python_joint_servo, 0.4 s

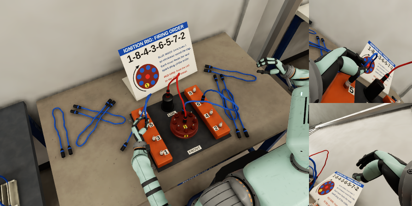R joints 2 66 -2 111 -5 40 65, 450 -274 268, 51 81 -30, 31 16 94, 22, tips 12 22 104, 20 57 105, 5 57 105. L joints 4 24 6 100 117 -27 11, 517 274 132, 49 -87 4, -86 -50 -13, 3, tips 14 -32 104, 21 -48 106, 6 -47 105. Torso joints 259. Base. Camera 5 449 1052, 52 -23 -83, -44 -90 -3
right.servo_j([0.029, 1.149, -0.031, 1.944, -0.086, 0.694, 1.143])
right.gripper.move(0.022)
right.move_thumb(0.012, 0.022, 0.104)
right.move_index(0.020, 0.057, 0.105)
right.move_middle(0.005, 0.057, 0.105)
left.servo_j([0.062, 0.423, 0.107, 1.754, 2.034, -0.476, 0.192])
left.gripper.move(0.003)
left.move_thumb(0.014, -0.032, 0.104)
left.move_index(0.021, -0.048, 0.106)
left.move_middle(0.006, -0.047, 0.105)
torso.move(0.259)
base.move(0.000, 0.000, 0.000)

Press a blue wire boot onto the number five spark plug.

right.servo_j([0.034, 1.149, -0.035, 1.941, -0.086, 0.693, 1.145])
left.servo_j([0.068, 0.388, 0.127, 1.713, 2.066, -0.520, 0.143])
left.gripper.move(0.000)
left.move_thumb(0.015, -0.048, 0.098)
left.move_index(0.018, -0.038, 0.102)
left.move_middle(0.005, -0.039, 0.101)
